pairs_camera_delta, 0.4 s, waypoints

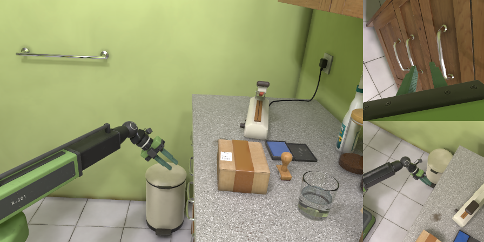R -43 200 1405, 72 64 27, 69 -65 -31, 30. Camera 940, 4 -91 -41

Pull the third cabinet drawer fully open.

position x=+3 y=+93 z=+41 rotation rx=-0.3 ry=+0.2 rz=-0.4
